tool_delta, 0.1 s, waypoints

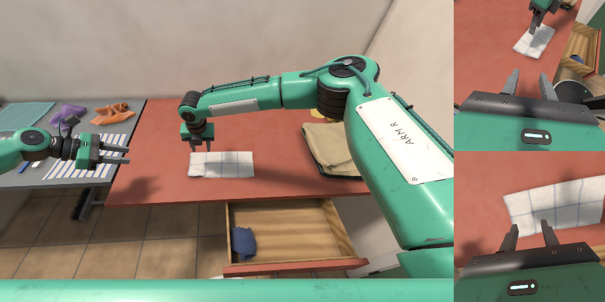R -98 516 475, 0 99 13, 100 0 1, 46. L -331 451 384, 76 57 32, 39 0 -92, 41. Base. Head 0 48. Camera 1445, 0 75 67, 100 0 0

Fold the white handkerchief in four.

R499480518500501501500 L500500500501500500500 B500500500 E496500
